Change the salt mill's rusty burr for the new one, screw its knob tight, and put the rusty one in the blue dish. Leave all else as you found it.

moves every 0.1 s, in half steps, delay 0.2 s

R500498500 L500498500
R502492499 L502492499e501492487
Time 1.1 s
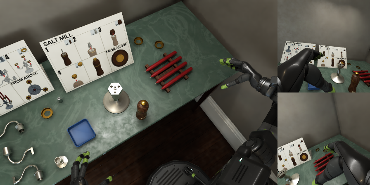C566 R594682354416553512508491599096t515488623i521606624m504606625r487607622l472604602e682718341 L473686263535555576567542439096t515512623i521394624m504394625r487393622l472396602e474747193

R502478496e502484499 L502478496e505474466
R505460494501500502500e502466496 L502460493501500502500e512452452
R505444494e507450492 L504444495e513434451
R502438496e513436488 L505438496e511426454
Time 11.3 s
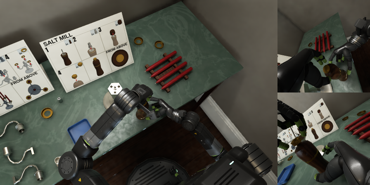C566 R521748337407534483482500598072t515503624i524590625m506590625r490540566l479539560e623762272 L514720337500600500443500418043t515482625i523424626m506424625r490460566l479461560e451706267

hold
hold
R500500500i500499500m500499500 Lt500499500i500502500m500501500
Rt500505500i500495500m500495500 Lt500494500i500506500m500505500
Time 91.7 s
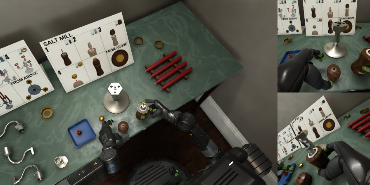C566 R516750336407534483482500598038t515520624i524572625m507574625r490543556l478542551e619763271 L485748312540582540571500429071t514496625i524411626m507410625r490459566l479461559e427690224

hold
hold
hold
L502498503
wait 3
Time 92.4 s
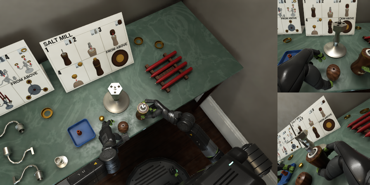C566 R516750336407534483482500598038t516520624i524572625m507574625r490543556l478542551e619763271 L485748312541582540571500429071t514496625i524411626m507410625r490459566l479461559e427690223

L505508504
L510518507
L517528513e509520528
L520534517e510520537
L521536519
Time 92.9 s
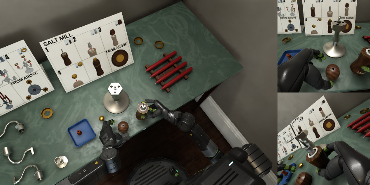C566 R516750336407534483482500598038t516520624i524572625m507574625r490543556l478542551e619763271 L486750313541582540571500429071t514496625i524411626m507410625r490459566l479461559e427691225

L519536519501498502500
L515526514
L512518509
hold
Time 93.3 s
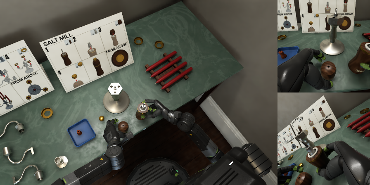C566 R516750336407534483482500598038t516520624i524572625m507574625r490543556l478542551e619763271 L489756315541582540571500429071t514496625i524411626m507410625r490459566l479461559e429696232

hold
hold
Lt501499500i500501500m500503500
Lt501497500i500503500m500505500
hold
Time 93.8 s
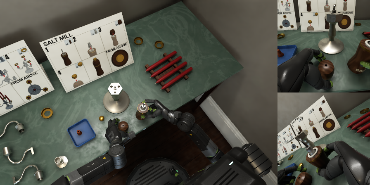C566 R516750336407534483482500598038t516520624i524572625m507574625r490543556l478542551e619763271 L491759317540582541571501430071t514496625i524411626m507410625r490459566l479461559e430698234

Lt500497500i500503500m500505500
Lt500497500i500503500m500505500
Lt500497500i500504500m500505500
Lt500497500m500505500
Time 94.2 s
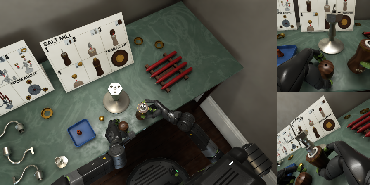C566 R516750336407534483482500598038t516520624i524572625m507574625r490543556l478542551e619763271 L491759317540582541571500430063t515493625i524414626m507416625r490459566l479461559e430698234

Lt500497500i500504500m500505500
Lt500496500i500504500m500505500
Lt500496500i500504500m500505500
Lt500501500i500505500m500500499
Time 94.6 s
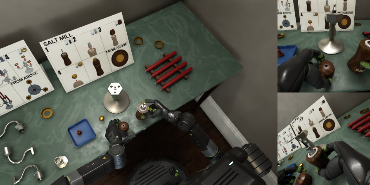C566 R516750336407534483482500598038t516520624i524572625m507574625r490543556l478542551e619763271 L491759317540582541571501430054t515490625i524418626m507422625r490459566l479461559e430698234

Li500506500
Li500506500
Lt500496499i500502499m500502500
Lt501488499i499503499m500505500r500500498l500500499
